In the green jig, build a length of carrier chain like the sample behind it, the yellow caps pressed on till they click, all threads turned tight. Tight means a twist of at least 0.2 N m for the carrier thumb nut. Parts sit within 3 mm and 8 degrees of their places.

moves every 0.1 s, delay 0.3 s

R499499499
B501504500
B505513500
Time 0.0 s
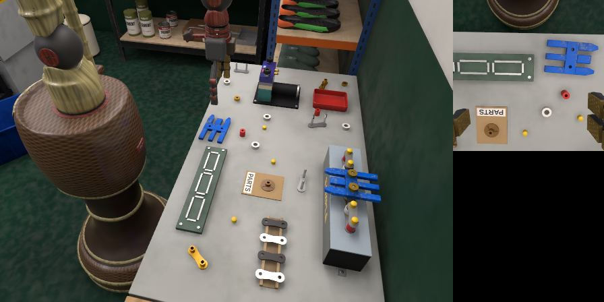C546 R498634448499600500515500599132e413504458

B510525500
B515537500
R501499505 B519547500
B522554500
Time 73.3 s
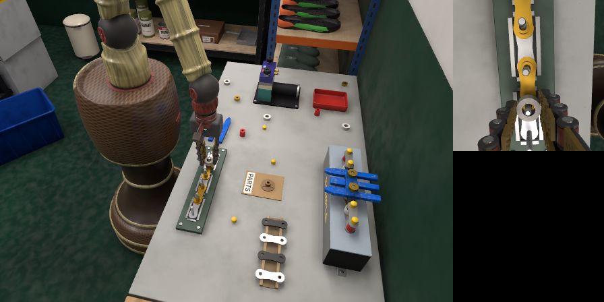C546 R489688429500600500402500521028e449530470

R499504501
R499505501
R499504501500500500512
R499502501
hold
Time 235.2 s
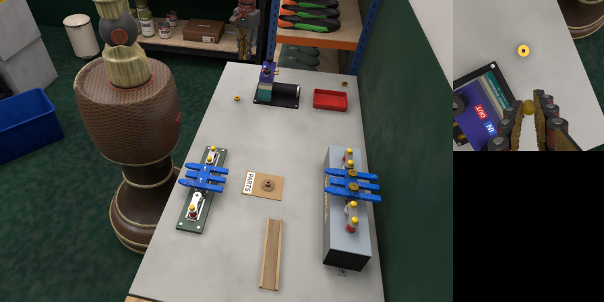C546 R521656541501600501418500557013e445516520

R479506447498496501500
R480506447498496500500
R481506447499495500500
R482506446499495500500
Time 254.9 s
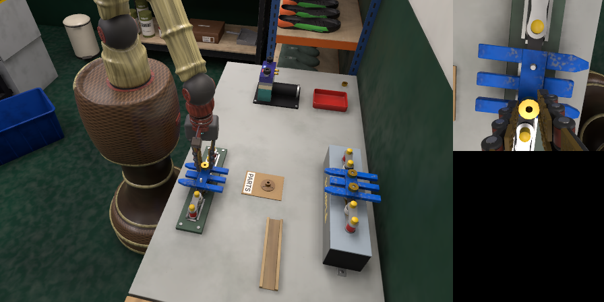C546 R486681417500600500400500506023e446529467

R499499500500549500500
R499500500500554500500
R499500500500555500500
R499500500500556500500
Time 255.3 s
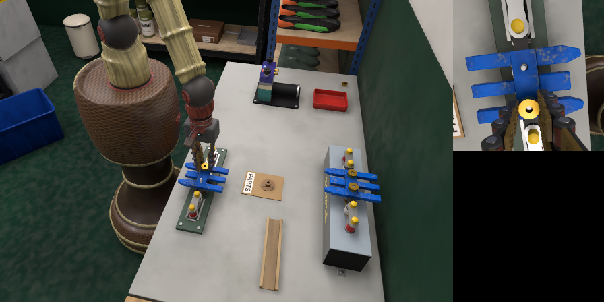C546 R486682417500600500408500538023e446529466

R499500500500556500500
R499500501500555500500
R499500501500555499500
R499499501500556499500
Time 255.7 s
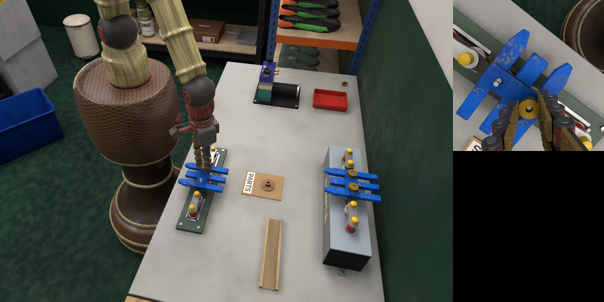C546 R486682417500600500464500593023e446529466

R499499501500556500500
R499499501500555500500
R499499501500555499500
R499500501500556499500
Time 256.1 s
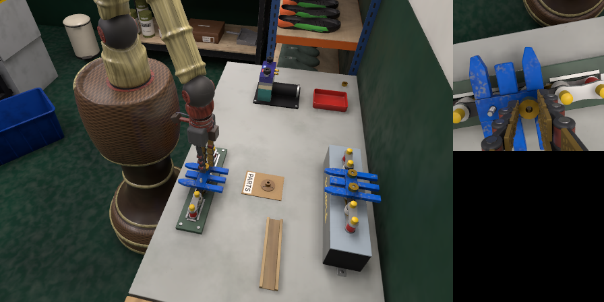C546 R486682417500600500544500590023e446529466

R499500501500556499500
R499500501500556499500
R499500501500556499500
R499500501500555499500
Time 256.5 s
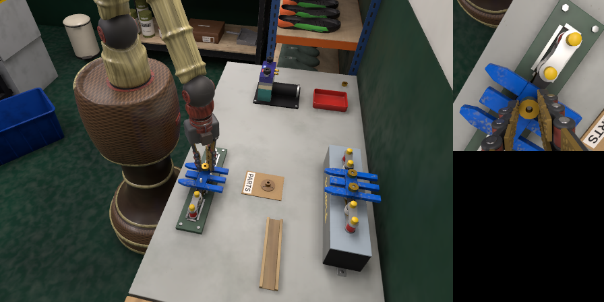C546 R486682417500600500596500529023e446529466

R499500501500555499500
R499500501500556499500
R500500501500556500500
R500500501500556500500
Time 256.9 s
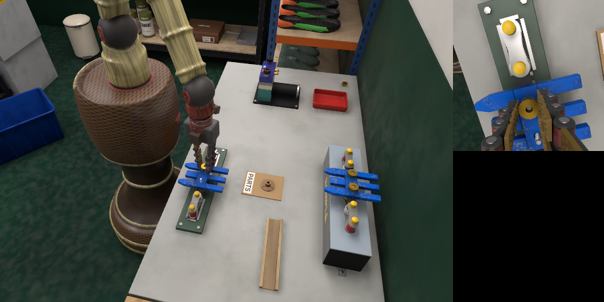C546 R486682417500600500587500450023e446529466

R499499501500555499500
R499499501499555499500
R499500501500554500500
R500500500500544500500
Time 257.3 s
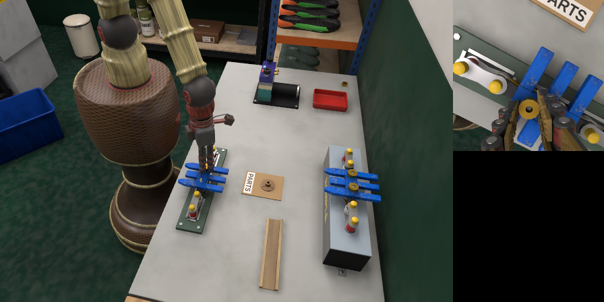C546 R486682417499600500522501402023e446529466

R499499501500532500500
R499499501499517500500
hold
hold
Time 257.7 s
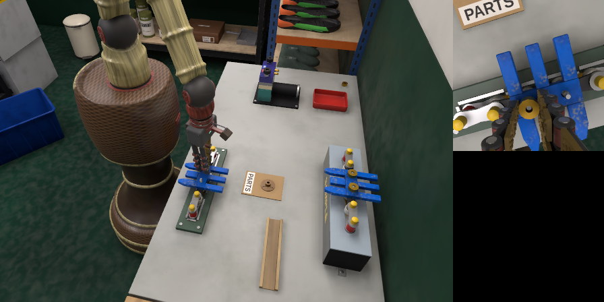C546 R486682417500600500450500414023e446529466

R499499501500500500500
hold
hold
R499500501500500500511
hold
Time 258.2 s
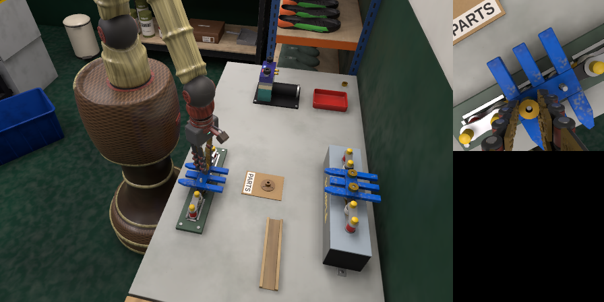C546 R486682417500600500437500423023e446529466

hold
hold
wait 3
R499497501
R499497501500498500500
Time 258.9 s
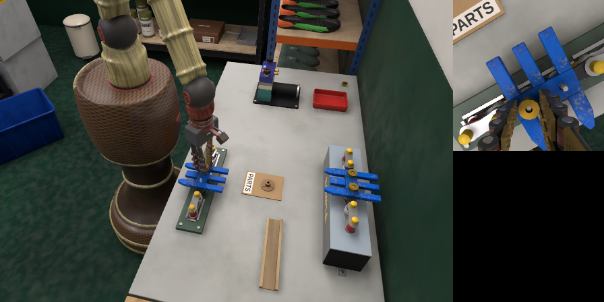C546 R486683417500600500437500423032e447530466

R499498501500488500500
R500499500499477500500
R499499501499464499500
R499498501500453500500
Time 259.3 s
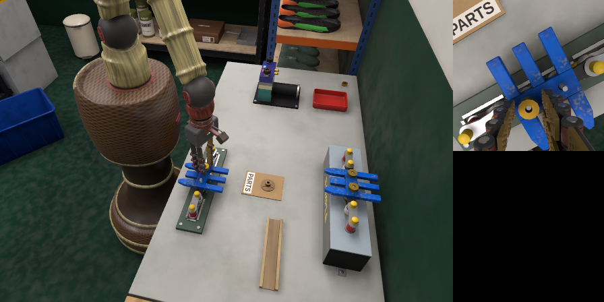C546 R486682417500600500438500422034e446529466

R499498501500448500500
R499498501500447500500
R499498501500447500500
R499498501500447500500
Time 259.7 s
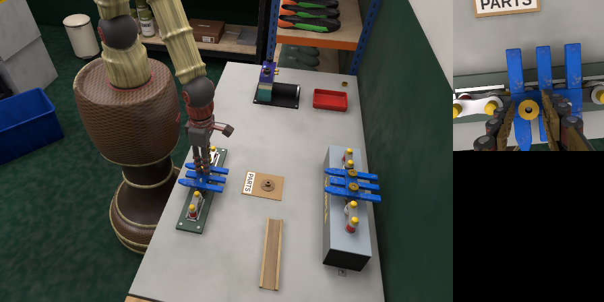C546 R486682417500600500483500401034e446529466

R499498501500447500500
R499498501499447500500
R499498500499447500500
R499499501500447500500
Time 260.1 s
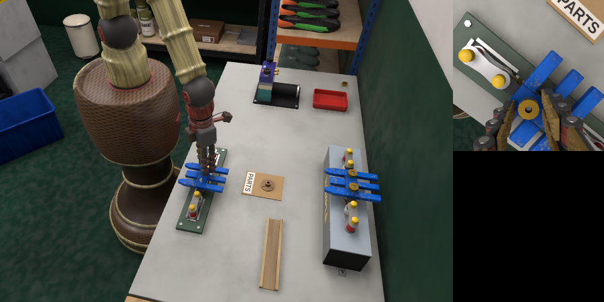C546 R486682417500600500558500418034e446529466

R499499501500448500500
R499498501500448500500
R499498501500447500500
R499498500499447500500
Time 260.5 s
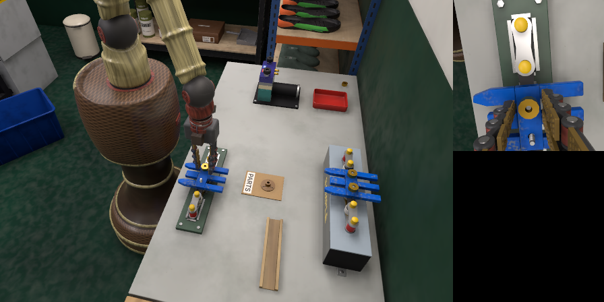C546 R486682417500600500599500483034e446529466

R499498500499447500500
R500498501500447500500
R500499501500447500500
R499499501499447500500
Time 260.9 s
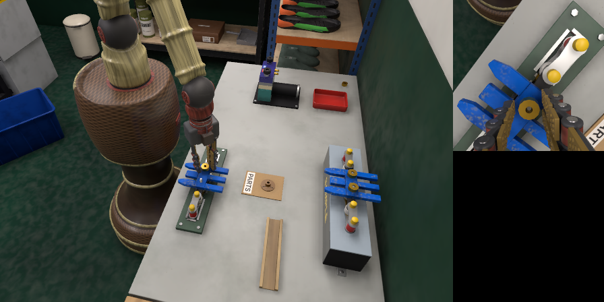C546 R486682417500600500582500557034e446529466

R499498501499447500500
R499498501500447500500
R500498501500448500500
R500498501499448500500
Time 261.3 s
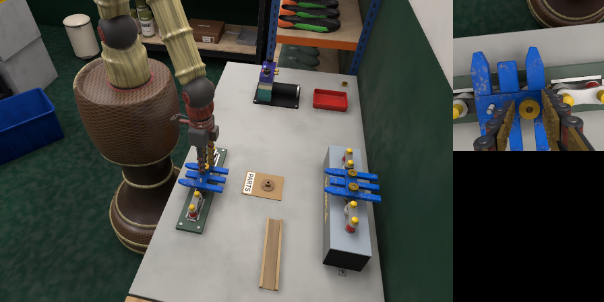C546 R486682417500600500517500598034e446529466

R500498501499447500500
R499498502500447500500
R499498501500447500500
R499498501499449500500
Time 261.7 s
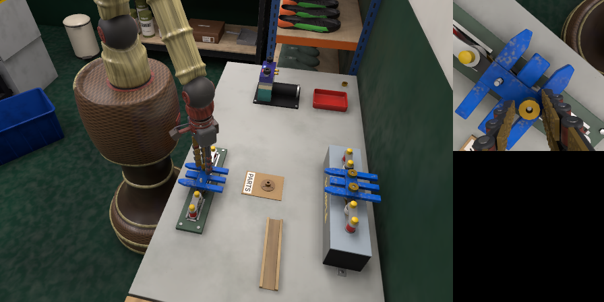C546 R486682417500600500443500582034e446529466

R499499501499458500500
R499499502500469500500
R500498501500483500500
hold
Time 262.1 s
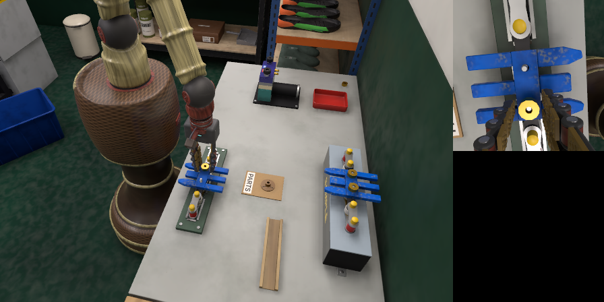C546 R486682417500600500402500519034e446529466

R499498501
R499499501500500500466
hold
hold
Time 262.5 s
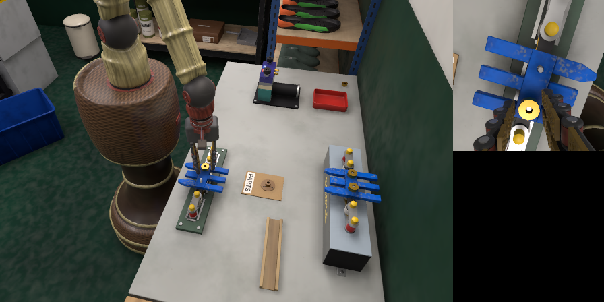C546 R486682417500600500401500490034e446529466

R499498501
hold
hold
hold
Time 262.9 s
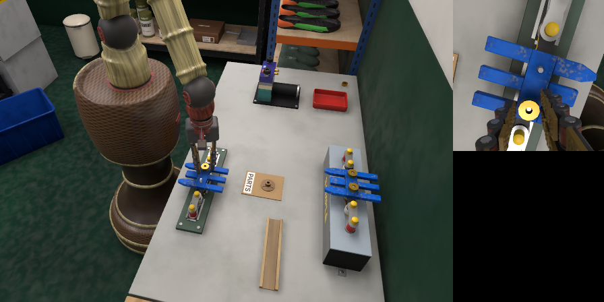C546 R486682417500600500401500489028e446529466

hold
R499498501500502500500
R499498501500512500500
R499498501500523500500
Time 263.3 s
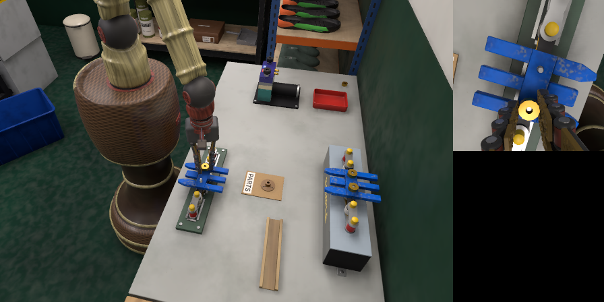C546 R486682417500600500401500489023e446529466

R499498501500537500500
R499498501500547500500
R499498501500552500500
R499498501500553499500
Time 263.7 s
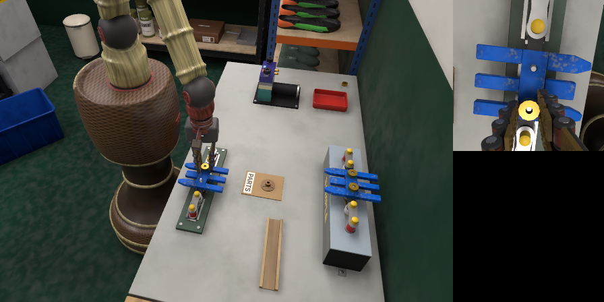C546 R486682417500600500401500513023e446529466

R499498501500553499500
R499498501500553500500
R500498501500553500500
R500498501500553499500
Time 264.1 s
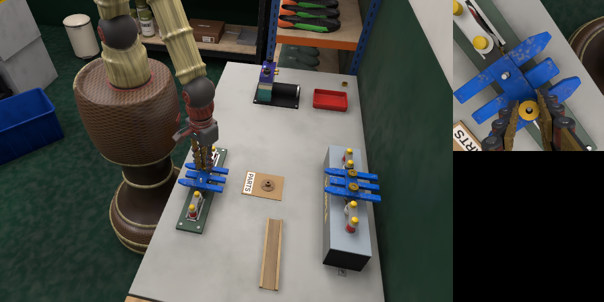C546 R486682417500600500438500578023e446529466

R499498501500553499500
R499498501500553500500
R499498501500553500500
R499498501500552500500
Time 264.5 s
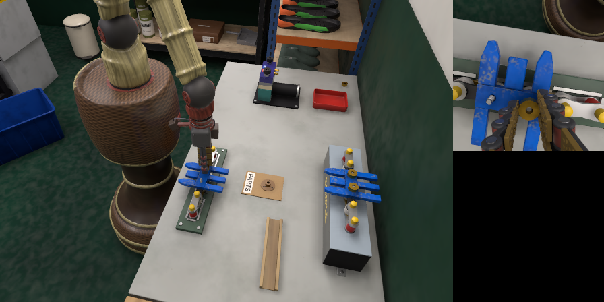C546 R486682417500600500511500599023e446529466

R499498501500553499500
R499498500500553499500
R499498500500553500500
R499498501500553500500
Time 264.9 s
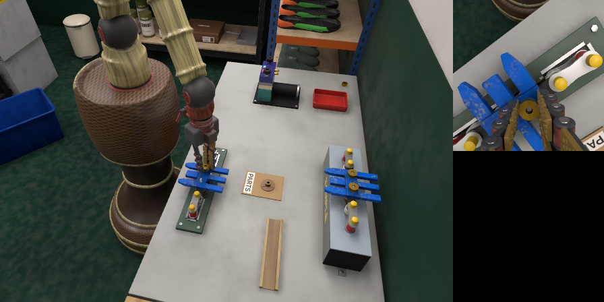C546 R486682417500600500578500563023e446529466

R499498501500553500500
R499498501500553499500
R499498501500553500500
R499498501500553500500
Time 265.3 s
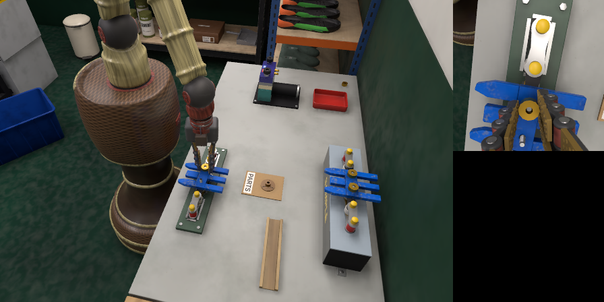C546 R486682417500600500599500489023e446529466

R499498501500553500500
R499498501500553500500
R499498501500553500500
R499498501500552500500
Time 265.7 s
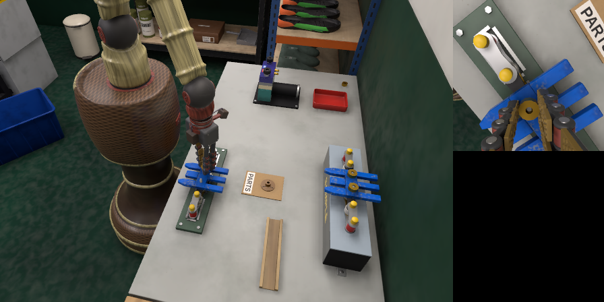C546 R486683417500600500563500422023e446529466

R499498501500552500500
R499498501500551500500
R499498501500543500500
R499498501500531500500
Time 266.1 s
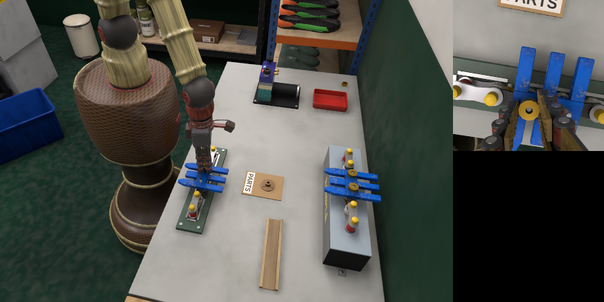C546 R486683417500600500490500400023e446529466

R499498501500517500500
hold
hold
R499498501500500500511
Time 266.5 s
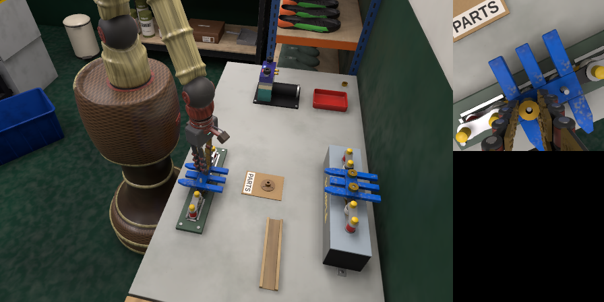C546 R486683417500600500439500421023e446529466

hold
hold
hold
hold
R499499501
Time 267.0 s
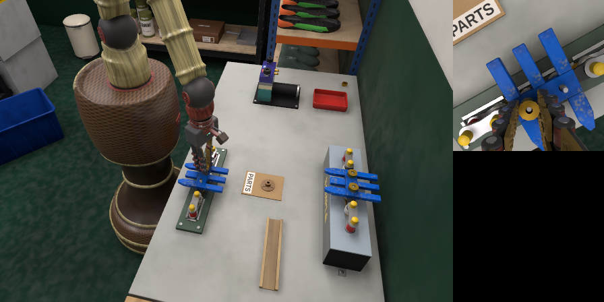C546 R486683417500600500437500422024e446529466

R499499501500498500500
R499498501500489500500
R499498501499477500500
R499498501499463500500
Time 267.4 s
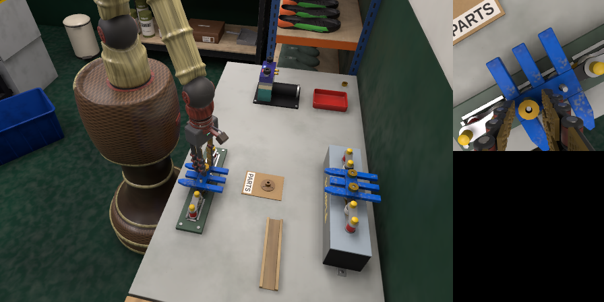C546 R486683417500600500437500422034e446529466

R499498502500453500500
R499498501500448500500
R499499501500447500500
R499499501500447500500
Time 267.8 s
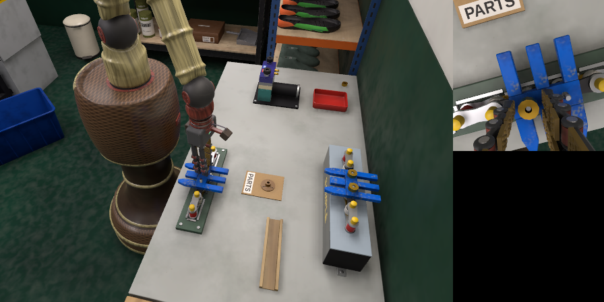C546 R486683417500600500465500406034e446529466

R499498501499447500500
R499498501499447500500
R499498501500448500500
R499498501500448500500
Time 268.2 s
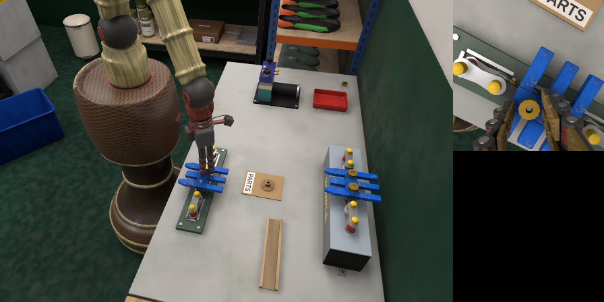C546 R486683417500600500541500409034e446530466

R499498500500447500500
R499498501499447500500
R499498501499447500500
R499498501500447500500
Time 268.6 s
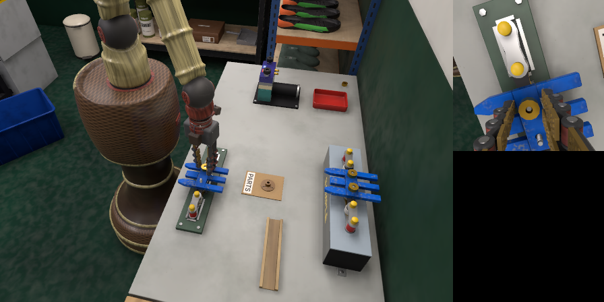C546 R486683417500600500593500464034e446529466

R499499501500447501500
R500499500499447500500
R500498500499447500500
R499498501500448500500
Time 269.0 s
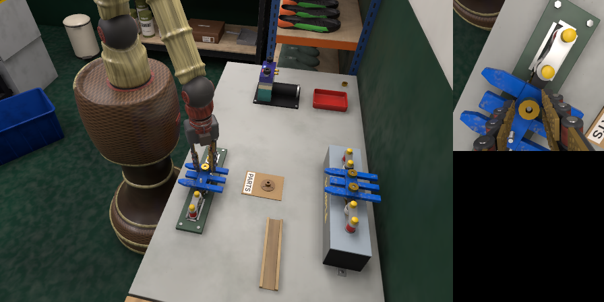C546 R486682417500600500592500540034e446529466

R499498501500448500500
R500498501500447500500
R500498501499447500500
R500498501499447500500
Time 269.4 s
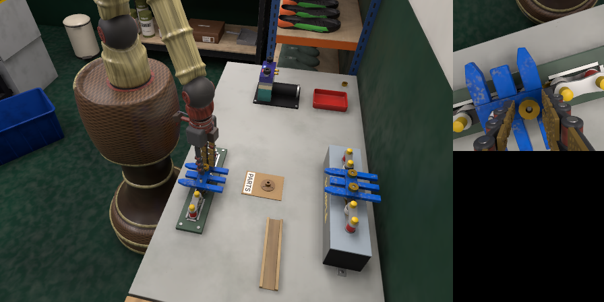C546 R486683417500600500537500593034e446529466

R499498501500447500500
R499498501500447500500
R499499501499447500500
R500499502499447500500
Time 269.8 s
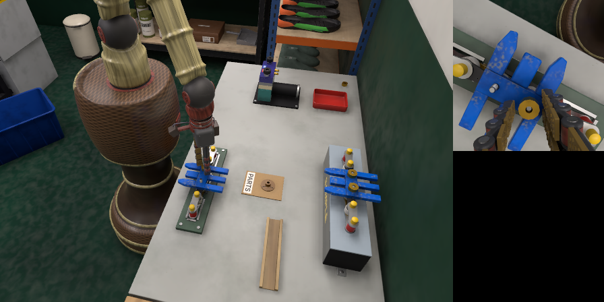C546 R486682417500600500460500592034e446529466

R500498502500449500500
R499498501500458500500
R499498500500470500500
R499498501500484500500
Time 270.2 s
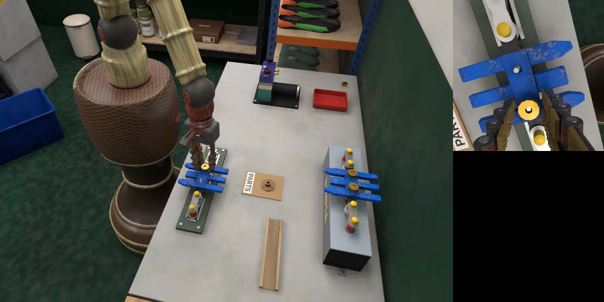C546 R486683417500600500407500537034e446530466

R499498501500494500500
hold
R499499501499500500466
hold
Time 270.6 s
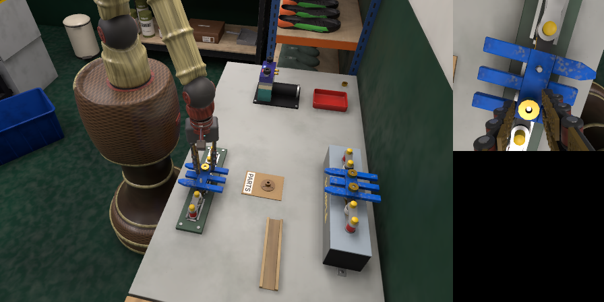C546 R486682417500600500400500491034e446530466

hold
hold
hold
hold
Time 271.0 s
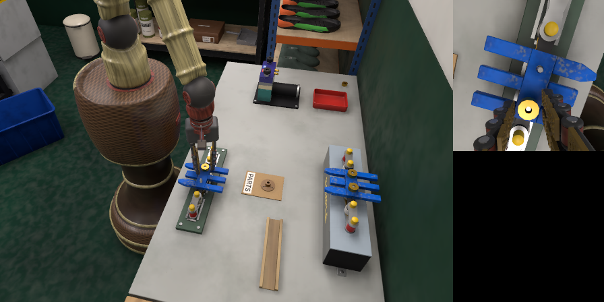C546 R486683417500600500401500489034e446530466

hold
hold
hold
hold
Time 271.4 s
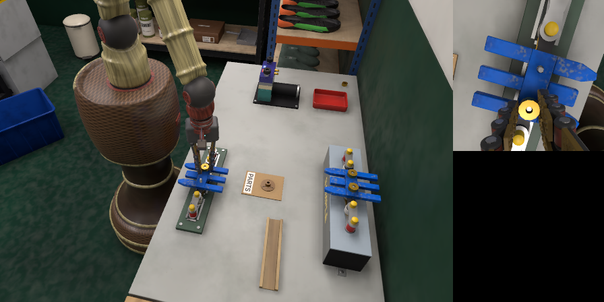C546 R486683417500600500401500490024e446530466

R499498501500502500500
R499498501500511499500
R499498501500523499500
R499498501500537500500
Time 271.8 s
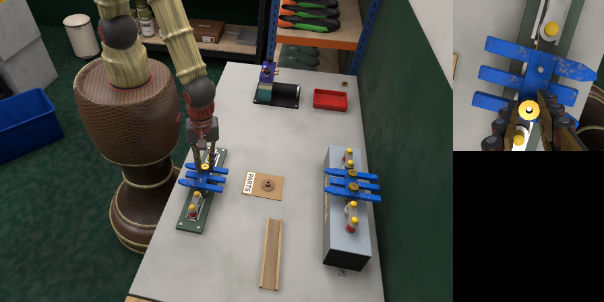C546 R486683417500600500401500490023e446530466

R500498501501547500500
R500498501501552500500
R499498501500553499500
R499498501500553499500
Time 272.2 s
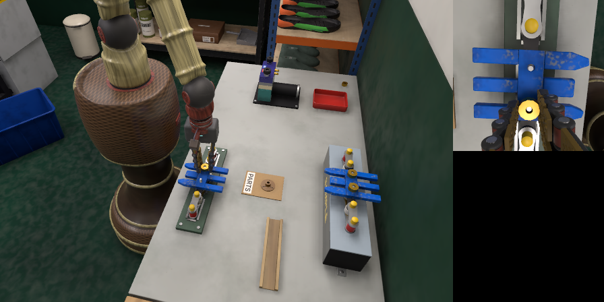C546 R486683417500600500402500522023e446530466

R499498501500553499500
R499498501500553500500
R499498501500553500500
R499498501500553500500
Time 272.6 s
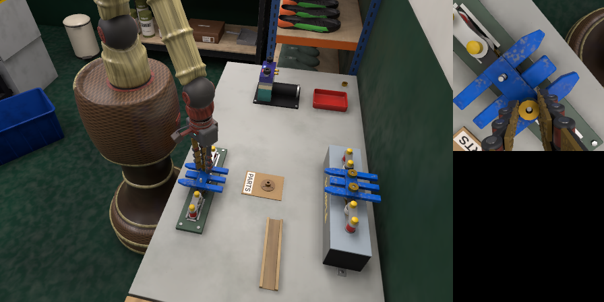C546 R486683417500600500446500584023e446530466

R499498501500553500500
R499498501499553500500
R499498501499553500500
R499498501500553500500
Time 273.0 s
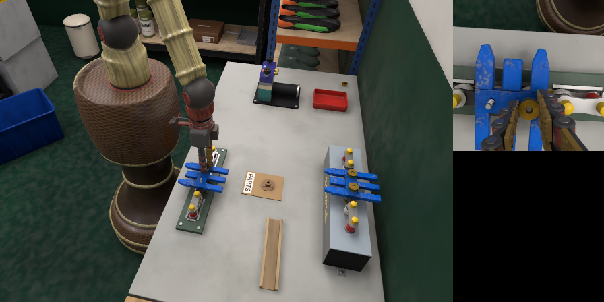C546 R486683417500600501521499598023e446530466

R499498501500553500500
R499498501500552500500
R499498501500552500500
R499498501500553500500
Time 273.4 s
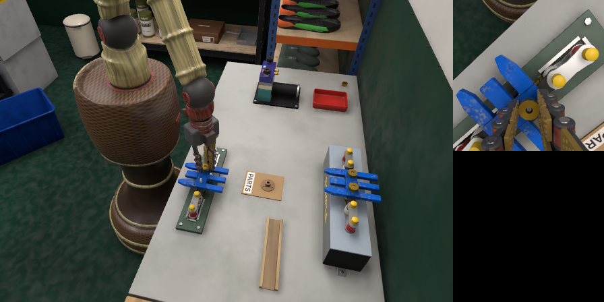C546 R486683417500600500584500554023e446530466

R499498501500553500500
R499498501500553500500
R499498501500553500500
R499498501500553500500
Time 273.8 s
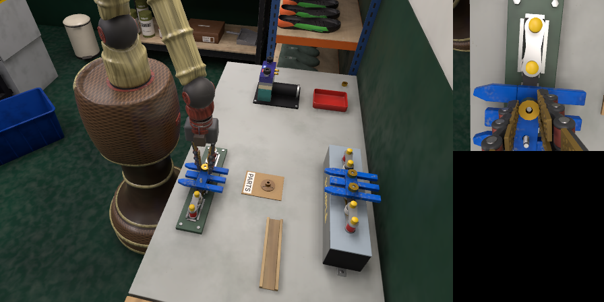C546 R486683417500600500598500480023e446530466

R499498501500553500500
R499498501500553500500
R499498501500553500500
R499498501500553500500
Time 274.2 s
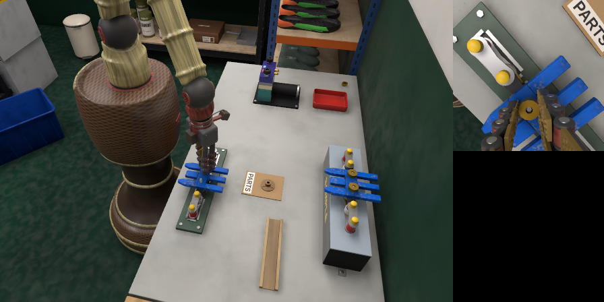C546 R486683417500600500555500417023e446530466

R499498501500551500500
R499498501500542500500
R499498501500531500500
R499498501500517500500
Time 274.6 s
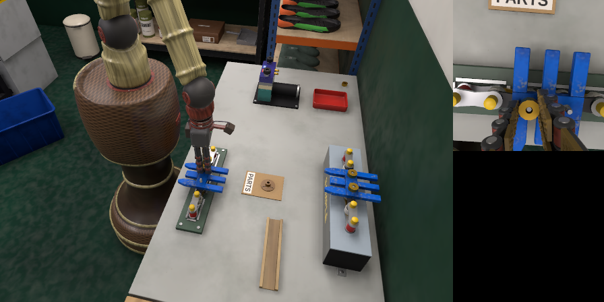C546 R486683417500600500480500402023e446530466

R499498501500506500500
Re501505500
hold
hold
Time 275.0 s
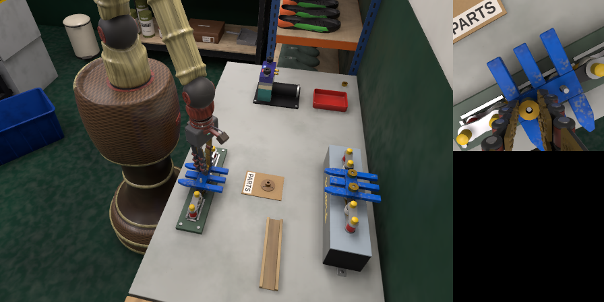C546 R486683417500600500438500422023e446530466

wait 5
R499497501500500500511
hold
hold
hold
hold
